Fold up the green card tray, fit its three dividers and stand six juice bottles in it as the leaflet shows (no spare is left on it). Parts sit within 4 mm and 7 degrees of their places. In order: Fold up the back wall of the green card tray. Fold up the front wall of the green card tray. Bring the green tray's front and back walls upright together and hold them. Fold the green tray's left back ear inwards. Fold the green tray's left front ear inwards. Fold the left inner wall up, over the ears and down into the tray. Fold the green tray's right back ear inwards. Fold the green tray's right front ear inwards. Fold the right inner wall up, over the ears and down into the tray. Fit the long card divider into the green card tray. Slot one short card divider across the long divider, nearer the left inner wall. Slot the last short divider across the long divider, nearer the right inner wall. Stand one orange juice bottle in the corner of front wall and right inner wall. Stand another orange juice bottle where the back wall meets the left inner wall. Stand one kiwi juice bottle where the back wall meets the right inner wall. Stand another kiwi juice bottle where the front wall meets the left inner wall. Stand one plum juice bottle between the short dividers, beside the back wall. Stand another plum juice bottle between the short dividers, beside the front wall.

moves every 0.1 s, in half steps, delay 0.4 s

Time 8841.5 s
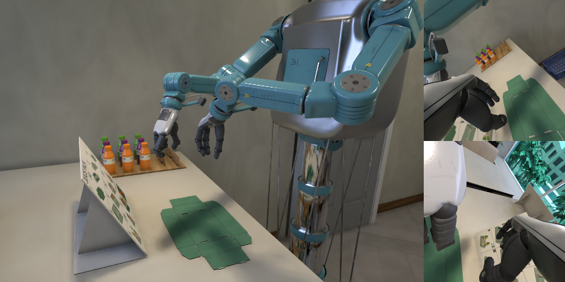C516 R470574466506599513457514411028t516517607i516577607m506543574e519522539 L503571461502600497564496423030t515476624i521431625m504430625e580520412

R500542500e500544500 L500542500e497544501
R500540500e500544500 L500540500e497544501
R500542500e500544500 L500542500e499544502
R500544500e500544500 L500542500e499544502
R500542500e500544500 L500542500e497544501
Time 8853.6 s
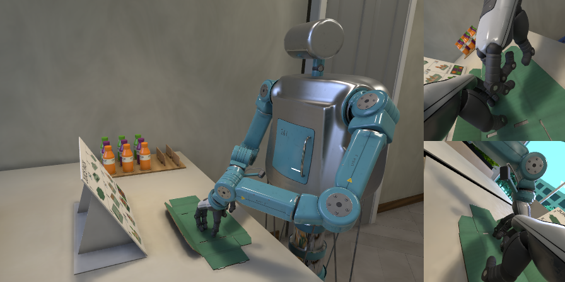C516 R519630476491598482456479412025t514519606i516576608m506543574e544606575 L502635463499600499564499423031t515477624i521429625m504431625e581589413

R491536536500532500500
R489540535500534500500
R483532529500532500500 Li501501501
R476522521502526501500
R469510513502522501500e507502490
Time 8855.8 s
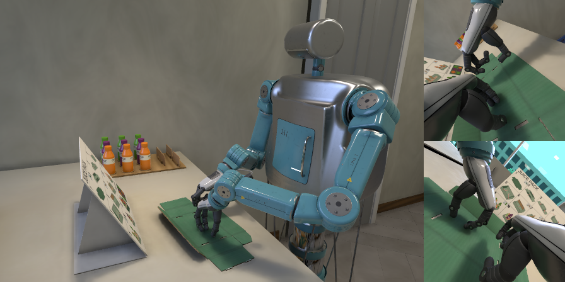C516 R498630487482598490415479452028t516517607i516576608m506543574e552609570 L502636462500600498564499423029t514476624i521434625m504430625e580588413

R514486498500482500500 L501488498498498499500
R534500504500480500500 L496492496500492500500i500503499
R555508507500476500500 L494500490500488500500i499505499
R568512512500472500500 L493502487500484500500i499505499
R564512510499472497500 L492502489500484500500
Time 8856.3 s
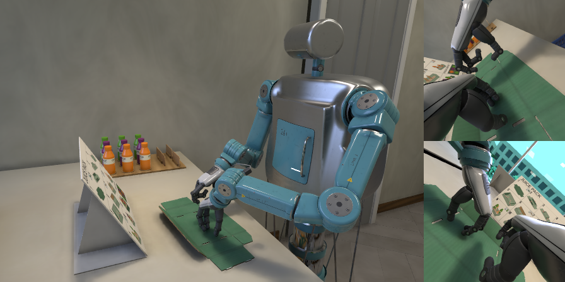C516 R498624486483598488421479442028t516517607i516576608m506543574e547608571 L504635462502600496563496423033t516476624i522426627m504430625e580588412

R555512507499476497500 L493502492500488500500
R538514496500478500500 L496508496
R525516486500478500500 L499512497
R522522478500472500500 L500518500
R524526474501468498500 L500522500
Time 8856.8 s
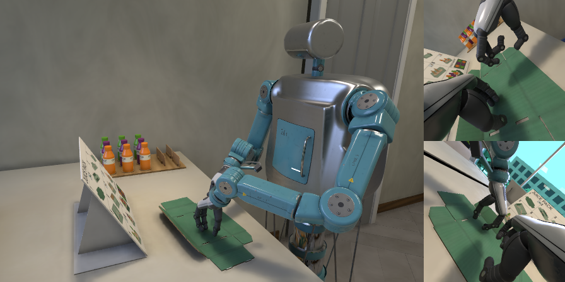C516 R511626488486598484436479426028t516517607i516576608m506543574e549607581 L503634460502600497571496430031t515476624i521430626m504430625e581588412

R524526474501468498500 L503526499
R522522475498470499500 L504534497
R516516481498478499500 L510536498i500496501
R507510490500488500500 L513536500i500495501
R500506496500494500500 Li500494502m500498501
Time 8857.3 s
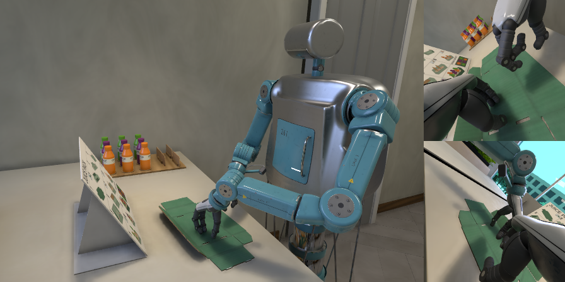C516 R520630484490598482455480413028t516517607i516576608m506543574e546605584 L502635460502600498573497432029t515476624i521433625m504431625e581589413

Li500494502
L513536500498500495500i501493502m500497501
Lt501499500i501492502
Li501491502
R498508499 Lm500497502
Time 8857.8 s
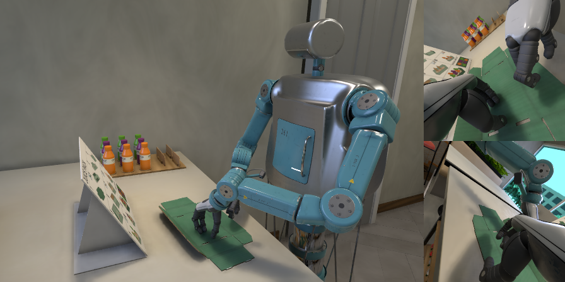C516 R523634480493598480470479407028t516517607i516576608m506543574e541604583 L502636460501600498573498432028t515476624i521434624m504432625e582589413

R496524498 Lt501499501i501490503
R495530497 Lm500497502
R491526496 Lt502499501i502489503
R487518491 L511538501
R481508488 Li502488502m500497501
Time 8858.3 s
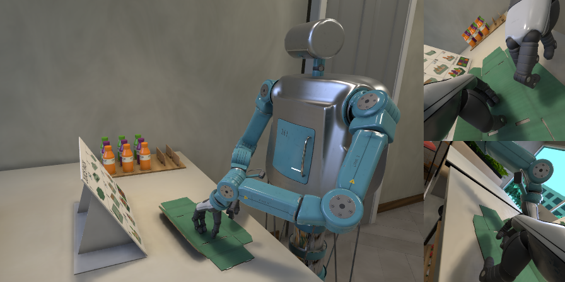C516 R523635480494598480471479407028t516517607i516576608m506543574e541604583 L502636460500600498574498432028t514476624i521434624m504431625e582589413

R480506490 Lt502500500
R482506491 Li502487502m500497501
R482504491 Lt502501500
R482500491t496503499 Li502486502
R480494490t495504499 Lt502501500
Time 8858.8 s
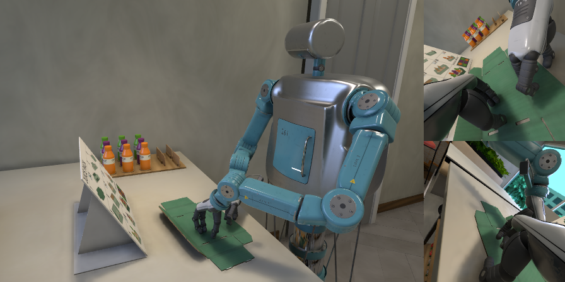C516 R522639479494598480471479407028t517517607i516576608m506543574e541604582 L502635460500600498574499432028t515475625i521433625m504431625e582589413

R478486487t494505499 Li502485502
R472476484t493506498
R469468482t492507497 Li503484502
R469466482t491509496 Lt502502500
R469464482t490510495 Lm500498501
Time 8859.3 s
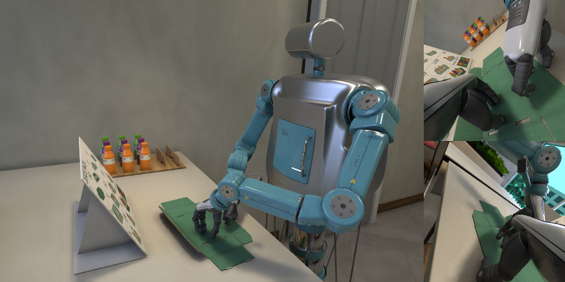C516 R520639478495598481470480407031t521513608i516576608m506543574e540604581 L502635460500600498574499432028t515475625i521433625m504431625e582589413

R489476499501502498500t499501499 Lt501502500
R508482520500508500500t502497501 Lm499499501
R518494536500514500500t503496502 Li503485502
R521502544500518500500e537506539
R512512544500524500500t501499500
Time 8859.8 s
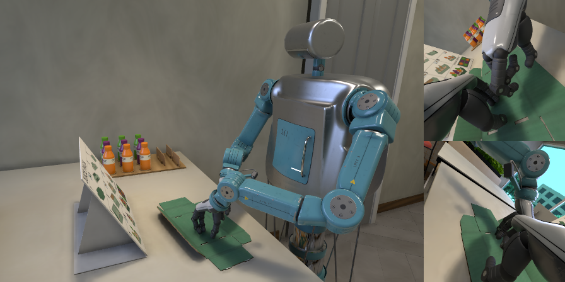C516 R515632475494598480470479407025t513520606i516576608m506543574e535603577 L501636460499600499574500433030t516475624i521431625m504430625e582589413

R498526539500530500500 Lt500501501
R485536535500534500500 Lm500499501
R481540533500534500500
R478536529500532500500
R474524521500528500500 Lt499502500m500500501
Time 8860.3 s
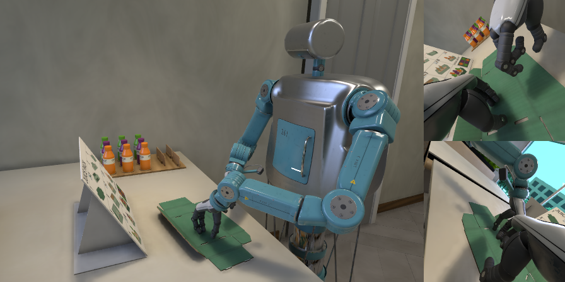C516 R519630483491598481458479412028t516517607i516576608m506543574e542604584 L501636460499600499574500433031t516476624i521431625m504430625e583590412

R468512511500522500500
R462504504502518501500 Lm501500500
R458492495502516501500 Li502487502m501500500
R456478485500512500500 Lt499502500m501501500
R448464474499510502500
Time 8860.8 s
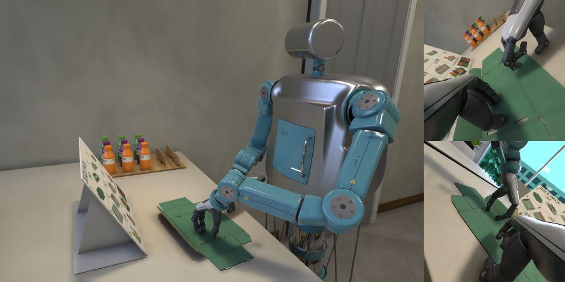C516 R514638491486598484434479428028t516517607i516576608m506543574e555606587 L502635460499600498574499433031t516475625i522430626m504429626e582589413

R443458467499510502500t499505498 Li503488501
R442462460497508501500t501508497 Lt500499500
R449478463500506500500t502505498 Li504490501
R465488480500504500500t501501500 Lt500499500i504492502
R483494494t500499500 Lt500497499i501499500m499501499
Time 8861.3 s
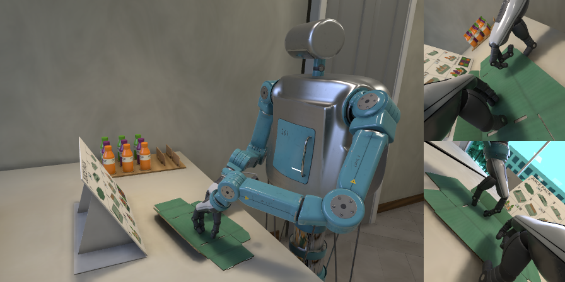C516 R505636491485598488425480437034t515511609i516576608m506543574e553608580 L501635460499600499574500433033t515477625i520428626m505430626e583590413

Lt500493499i501505499m500502499
R498502499t500499500 Lt500491498i500507499m500503499
Lt501489498i501508499m500503499
R498500499 L514536503t502485497i501510499m500503499
R496488500500492500500e479492510 L516524499t501491498
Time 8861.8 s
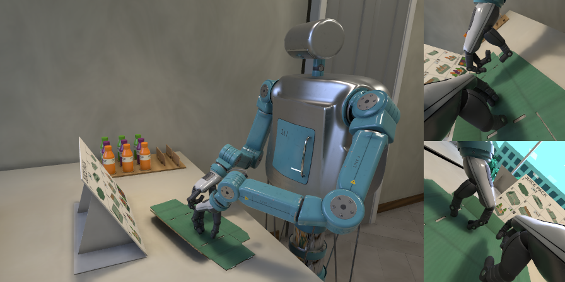C516 R494630484484598487422479441027t516518607i516576608m506543574e547608570 L501635460499600499574500433032t515476624i521427626m504431625e583590412

R490474502500486500500 L519510498t500498500i501505500m500500501
R489470504500484500500 L513500497t499512503i501498502m500496502
R495476502500484500500 L506492496i501496502m500496501
R499488502500488500500 L503492499i501495502m500496501
L500494500498500499500i500498500m500498500
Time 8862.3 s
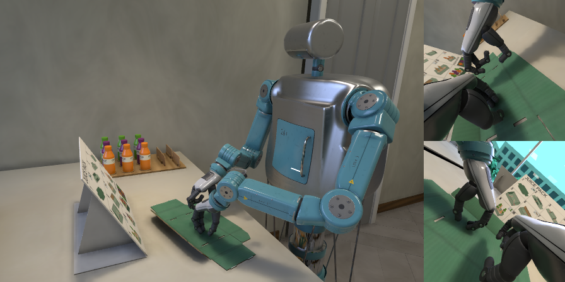C516 R494629484484598487423479439028t516517607i516576608m506543574e545607571 L502636461500600499574499433015t516464622i520433624m504435624e582590413

hold
Li500501500
R502500501 Li500501500
R528504507500488500500 L495498497500492500500
R564510519500472500500 L487496496500484500500
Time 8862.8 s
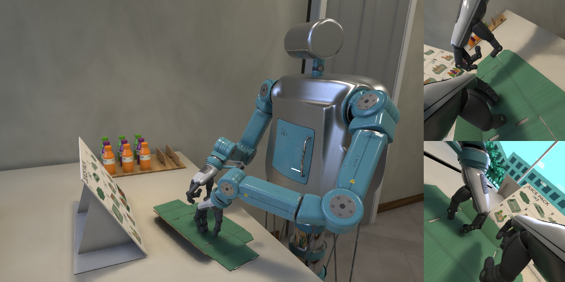C516 R493624485485598485431479431028t516517607i516576608m506543574e539605574 L503635460503600497573496432029t515475625i521430626m504431625e582589412

R580514524500466500500 L485498495501482498500
R574514522500468500500 L488500496500486500500
R555514507501472498500 L493504496502492501500
R535516493501474498500 L496510498
R526520484500472500500 L500518500
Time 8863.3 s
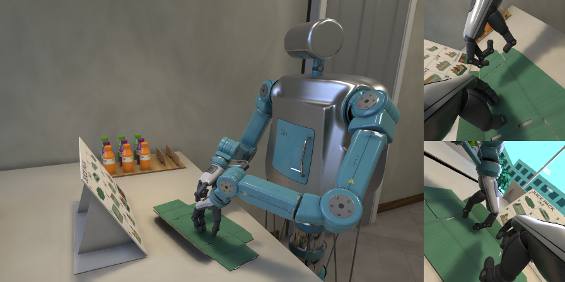C516 R501625487487598484440479423028t516517607i516576608m506543574e541605579 L502634459503600497578496438030t515476625i521431626m504430625e582589413

R527524478500468500500 L502524501
R530524477498468499500 L503526499498500499500
R525524477499470497500 L504534497i500498500
R517520484501476498500 L507538499i500496501
R510512489500484500500 L513540502
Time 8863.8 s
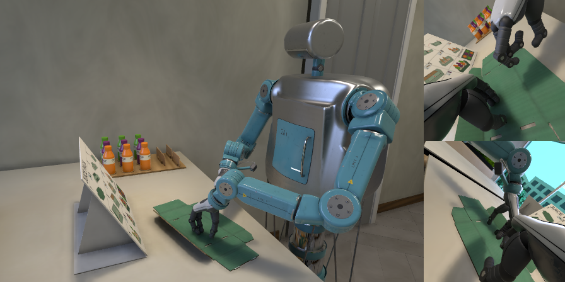C516 R513629486491598481462479410028t516517607i516576608m506543574e541602587 L500635459503600498581497442029t515476625i521432625m504430625e582590414

R504506493 Li500495502
Lt501499500i500494502
L513540500i501493502
Li501492502m500497502
Lt502498500i501491502
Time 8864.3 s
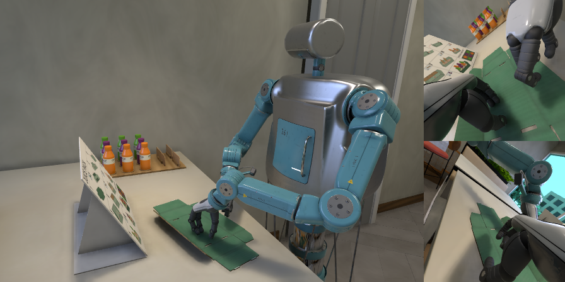C516 R519633482496598480481479404028t516517607i516576608m506543574e535600586 L500636460502600498581498442029t514477624i521434624m504432624e582590414

R497506501
R497520501 Li501490502m499497502
R496530498 Li501489502m499496502
R492528494 Lt503498500
R487520491 Li502488503
R482512487 Li502488503
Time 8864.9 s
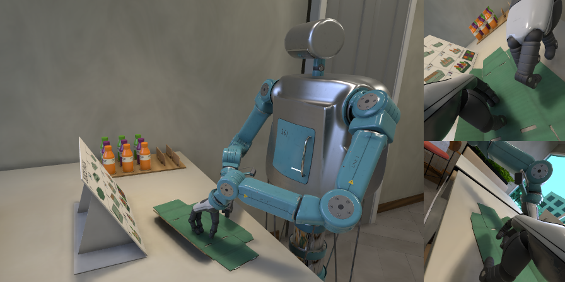C516 R519635482496598479482479404028t516517607i516576608m506543574e535600586 L500636460501600498581498442029t514476624i521434624m504432625e582590414

R480504486 Li502487503
R480506486 Lt503499500
R480504486t496503499 Li503486502m500496502
R480500486
R479494483t494506499 Li503485502
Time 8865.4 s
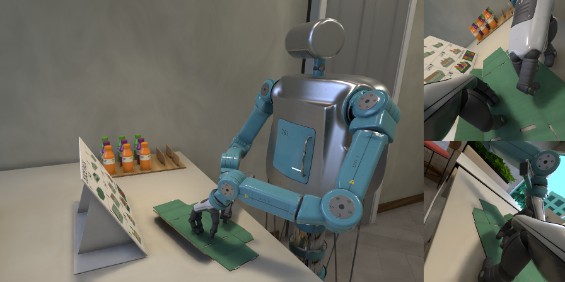C516 R518639481496598480482480404030t518515607i516576608m506543574e535601584 L500636460500600498581499442028t515475624i520434625m504431625e582590414

R476488481t493507498
R472480479t492509497 Li503485503
R471472477t491510496 Lt501501501
R471466477t491510495 Li503487502
R482472487t498501499 Lt498501500
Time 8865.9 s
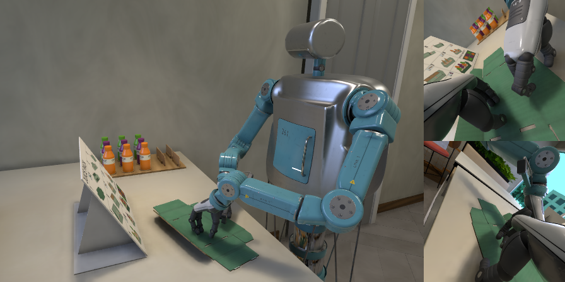C516 R516638480497598481481481404033t522511609i516576608m506543574e534601583 L500636459500600499582499442028t516475624i521432625m504430625e583591414

R488472496t502497501 Lm500498501
R500480513500506500500 Li502488501m500499501
R510490530500512500500 Lt498501500
R518498545501516498500 Li502488501
R513506549501520498500 Lt498501500i502489501
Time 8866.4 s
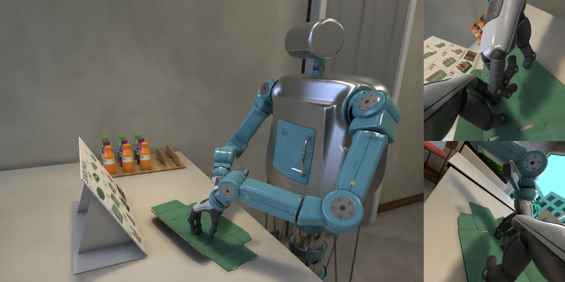C516 R511631475496598480482479404024t513520605i516576608m506543574e529599579 L499635459499600499582500442031t517475625i521429626m504429626e583591414

R498522544500528500500 Lm501500500
R485534535500532500500
R478540531500534500500 Li502490502
R474538529500534500500
R473528522500530500500 Lt498502500m500500501
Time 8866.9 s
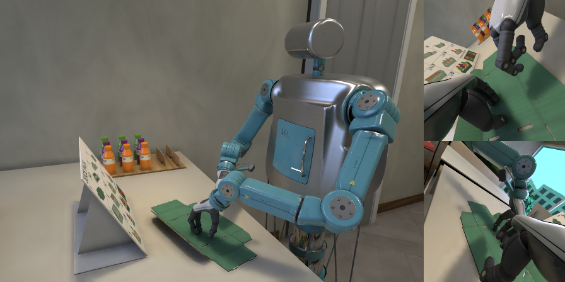C516 R514630485494598480469479407027t516518607i516576608m506543574e535600586 L499635459499600499582500442031t516475624i521429625m504429626e583591414

R470518512502524501500 Li502491502
R463508502502522501500 Lm500500501
R459498493500518500500
R457482483500514500500 Lt498501501
R451468473499510502500 Li503491502
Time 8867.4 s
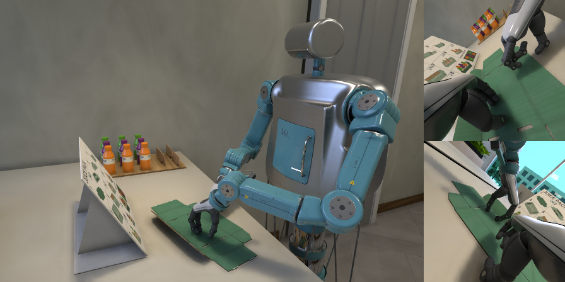C516 R508638492488598483444479420027t516518607i516576608m506543574e548604589 L499636459500600499582500443031t515476624i521429625m504430625e583591414

R448460461499510502500 Lt500500501m500501500
R453466465500508500500 Li503493501
R456474467500506500500 Lm499501500
R464486473500504500500 Li503494501
R479494483
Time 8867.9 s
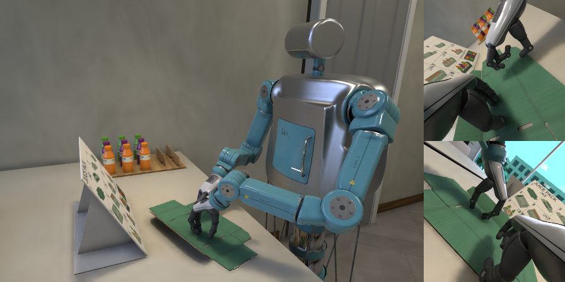C516 R498634489486598485433479428028t516517607i516576608m506543574e547606582 L499635459499600499582500443032t514477625i521429626m505430626e583591414

Lt501500500i503495502m500501500
Lt501500499i502496501
hold
Li502496501
R504488502 Lt502499500
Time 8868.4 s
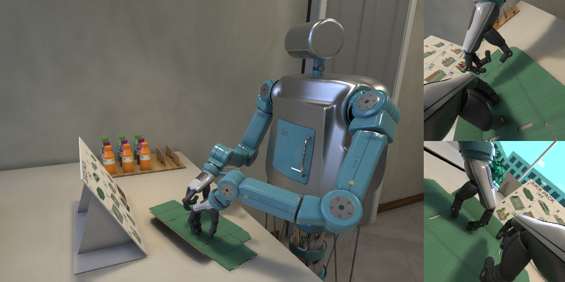C516 R490629482485598485430479431028t516517607i516576608m506543574e541606571 L499635459500600499582499442032t514476625i521428626m504430626e582590414

R513472506500496500500 Lt502498500i502497502m500499500
R528472512500490500500
R540484513500482500500 Lt502497500i502498501
R555498516500476500500
R564508519501470498500 Lt501498500
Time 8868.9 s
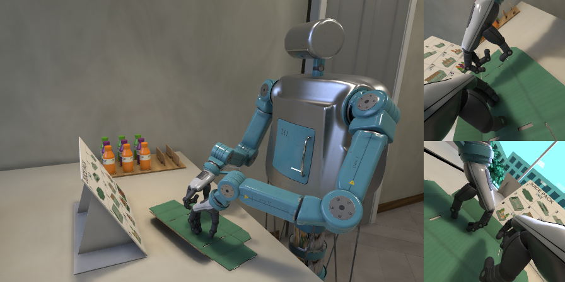C516 R490628482485598485430479431028t516517607i516576608m506543574e541606571 L499636460499600500582500442032t514477624i521429625m504431625e583591414

R567516514501466498500e499488551 Li501498501
R561520504501466498500e493486541
R552524490500466500500 Lt501499500i501499501
R544526479500464500500
R539526472499464497500
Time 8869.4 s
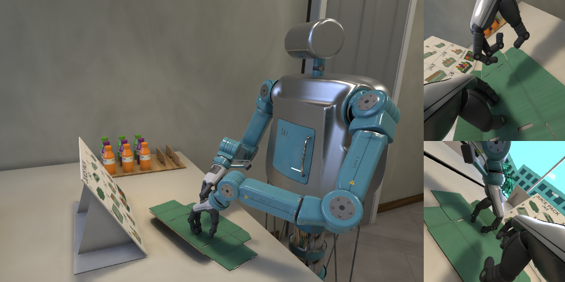C516 R502625486488598483443479420028t516517607i516576608m506543574e542605580 L499636460499600500582500442031t515475624i522429626m504430625e583591414

R535526471499466497500 Li501500501
R528528476501472498500 Lm501501500
R518530482500482500500 Li501500501
R505532489
R500534496 Li501501501
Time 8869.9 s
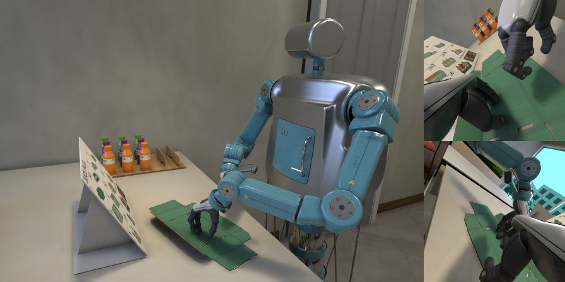C516 R517631483493598480471479406028t516517607i516576608m506543574e539602585 L499635460499600500582500442031t515476624i521429626m504430625e583591414

R498524499 Lm499499500
R498512499500498500500
hold
Lt501499501
R497504501t501499500 Li502501500
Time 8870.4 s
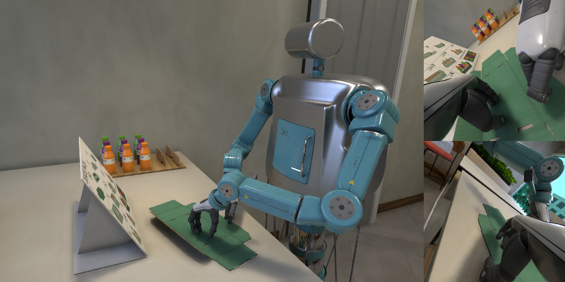C516 R521639479497598480485479403028t516517607i516576608m506543574e537602583 L499635460499600500582500442030t515476624i521430626m505431625e583591414

R496504500
R490504493
R486504488 Lt501500500i501502500
R484504487 Li501503500
R485504490 Lt501501500
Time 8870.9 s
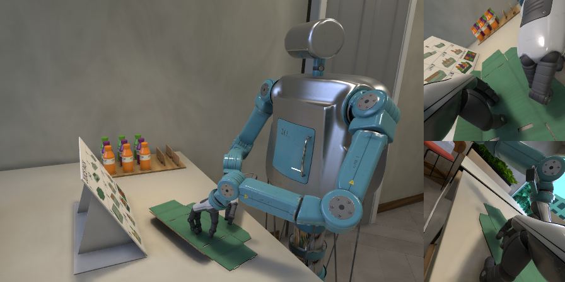C516 R521639479496598480486479403027t516517606i516576608m506543574e537602583 L499635460500600499582500442030t515475625i521429626m504430625e583591414

R488504492t499499500
Rt498500500 Li501504500
hold
Rt497502500 Lt501501500m501500500
Rt496502499
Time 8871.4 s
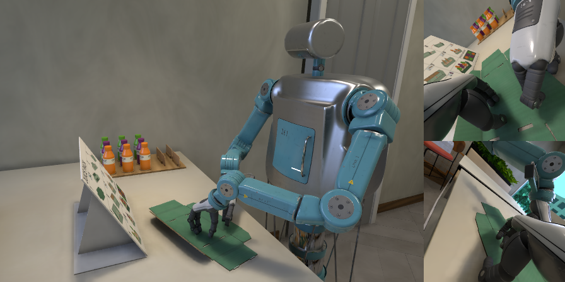C516 R519639477497598480486480403029t518516607i516576608m506543574e535602581 L499635460500600499582499442030t515475625i521429625m504430625e582590414

hold
Rt496502499 Li501504500
R489506495t496503499
R488504492t495503499 Li502505500
R487504491
R485502490 Lm499500500
R485498490t494504499
R485496490497500501500
R485492490t493505498
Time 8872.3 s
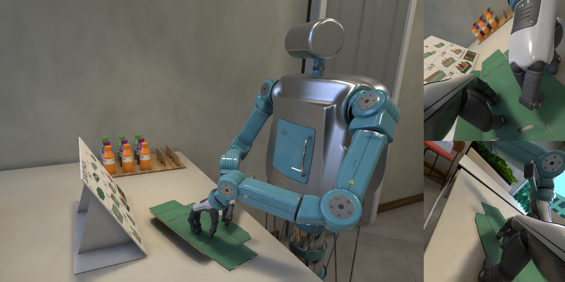C516 R519639477497598480485480403029t518515607i516576608m506543574e535602580 L499636460500600499582500442031t515476624i521430625m505430625e582590414

R485490490t492506497 Lt502500500i500504500
R485490490
Rt491507496 Lt503500500i500503501
Rt491508496 Lm501500500
R485494490t491508495
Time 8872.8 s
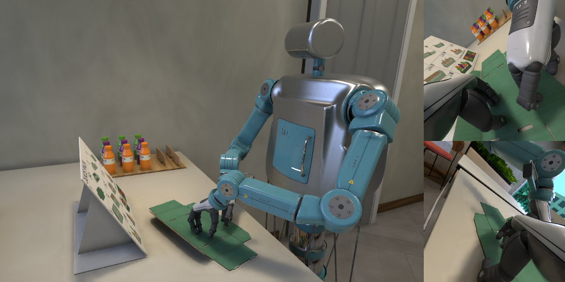C516 R518639477498598480485480403031t519514608i516576608m506543574e534602580 L499636460500600499582500442030t514476624i522431625m504431625e582591414

Rt490508495
Rt490508495
Rt490507495 Li501501500
Rt491507495 Lm499500500
Rt491506495 Lt500500501i502500500
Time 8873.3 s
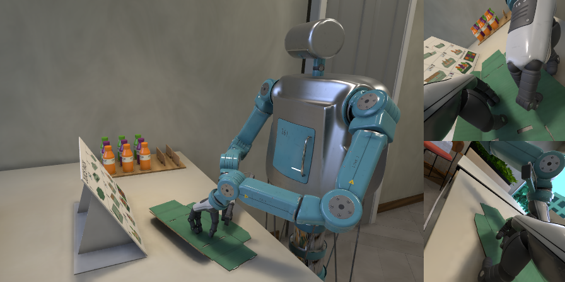C516 R519638477498598480485480403029t518516608i516576608m506543574e534601580 L499635460499600500582500442030t516476624i521432626m505431625e582591414

Rt492505495 Lt500500501i502499501
L517544502
L517550502t500501500
Rt493504496 L517552502t500502500i502498501
hold
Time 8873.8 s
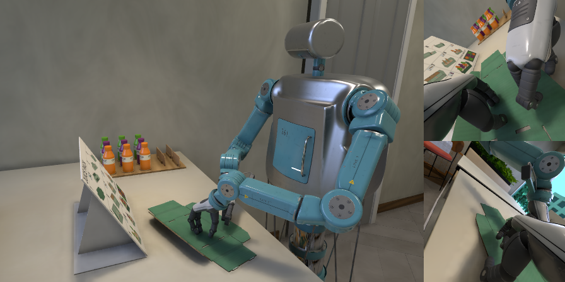C516 R519638476498598480485480403027t515518607i516576608m506543574e534602580 L499636460500600499582500442028t516475624i521432625m504431625e582591414

Rt493503496 L518552500i502496501
Lm501500500
Li502495501
Rt494502497
R479494487 Li502495502m500499501
R477492484 Lt501502501i501494502
R476490481t494502497 Lt502502501
R474488480 Li501493502
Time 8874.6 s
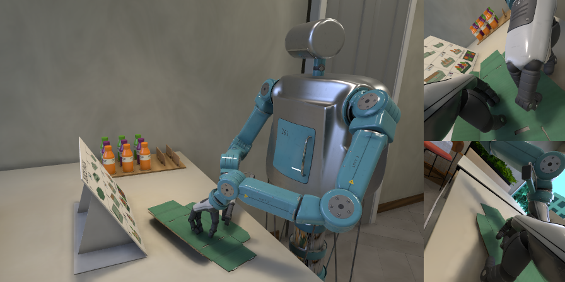C516 R519638476498598480485480403026t515519606i516576608m506543574e534602580 L499636460500600499582499442028t514475624i521433625m504431625e582591415

R472482479
R472478479t492505496 Li501492502
R471472478
R484478487t501499500 Lt504503501i502492502m500498501
R488476492t505496502 Lt504503501i501491502
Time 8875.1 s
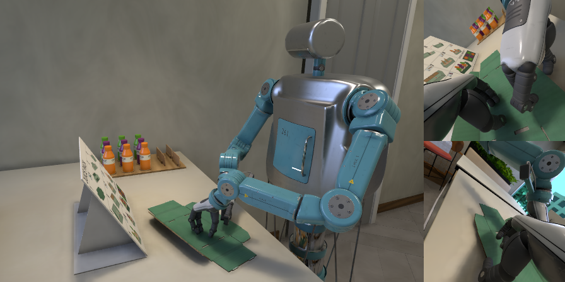C516 R518637475498598481484481403030t518515607i516576608m506543574e533601578 L500636460500600499582499442028t514475624i521433625m504431625e582591415

R490480493 Lt504503502
R492488494t503498501 Li501490503
Lt505504502
Li502490502
Li502489502
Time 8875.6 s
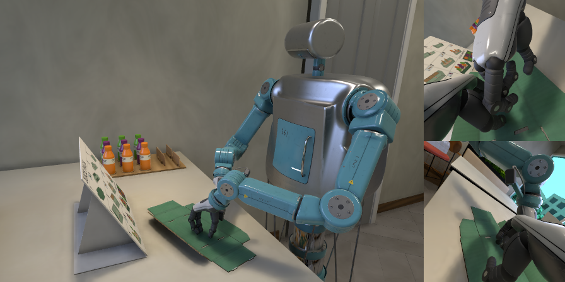C516 R513631472497598479485479403026t513519606i516576608m506543574e529600575 L499636460500600499581499442028t514475624i521433625m504431625e582591415

Li502488502
R498502508500502500500 L515546501t506505501
R502500528498508499500 L513528502498500495500t506506501i501488502m499499501
R504500545496512500500 L508510502499500497500i501487502
R505500552495514502500 L502490501500500500500t504505500
R502502550495516502500 L494474499t499500499
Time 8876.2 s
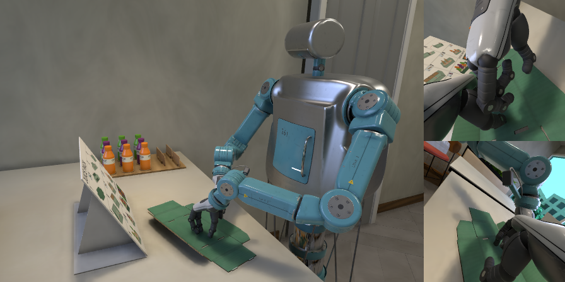C516 R513629471497598479485479403028t516517607i516576608m506543574e528600574 L499635460500600499581499442028t514474625i521433625m504430625e582590415

R493508541492520503500 L485466490498498499500t496497499i500501499m500501499
R486514533488526505500 L479470483i499508498m501501499
R481518533486530506500 L475470478499496497500t497497499i499509498
R478518534486530506500 L471468477499496497500i499506499
R478518534486528506500 L472470475498498495500t499499500i500503500
